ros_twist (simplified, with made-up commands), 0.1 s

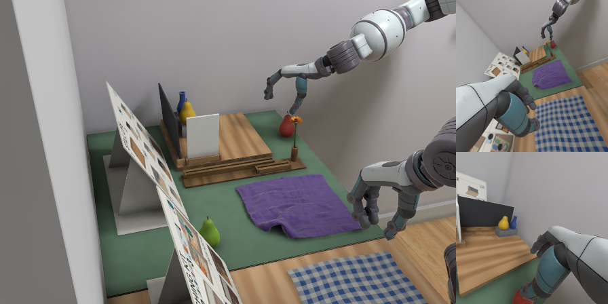R 665 -397 128, 34 5 -94, 82 -51 26, 78, tips 21 9 153, 30 107 155, 5 107 154. L 486 352 236, 0 0 -100, -64 77 0, 23, tips 22 -36 154, 30 -80 155, 6 -80 154. Base. Camera 705 1078 807, 8 -85 -51, -100 -10 1

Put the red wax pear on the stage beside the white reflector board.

right_twist: {linear: {x: -0.059, y: 0.004, z: -0.089}, angular: {x: 0.10, y: -0.02, z: -0.08}}
right_gripper: {position: 0.078}
right_thumb: {thumb_x: 0.000, thumb_y: 0.000, thumb_z: 0.000}
right_index: {index_x: 0.000, index_y: 0.000, index_z: 0.000}
right_middle: {middle_x: 0.000, middle_y: 0.000, middle_z: 0.000}
left_twist: {linear: {x: 0.000, y: 0.000, z: 0.000}, angular: {x: 0.00, y: 0.00, z: 0.00}}
left_gripper: {position: 0.023}
left_thumb: {thumb_x: 0.000, thumb_y: 0.000, thumb_z: 0.000}
left_index: {index_x: 0.000, index_y: 0.000, index_z: 0.000}
left_middle: {middle_x: 0.000, middle_y: 0.000, middle_z: 0.000}
cmd_vel: {linear: {x: 0.000, y: 0.000}, angular: {z: 0.00}}
